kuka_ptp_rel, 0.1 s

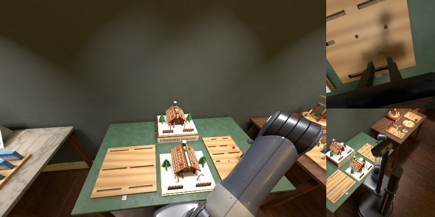R joints 58 50 82 0 48 -57, 317 -417 79, 0 1 -100, -2 -100 -1, 30. Torso joints 580. Base. Camera 28 142 782, 81 -9 -59, -11 -99 0

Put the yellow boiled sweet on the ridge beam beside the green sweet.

; hold
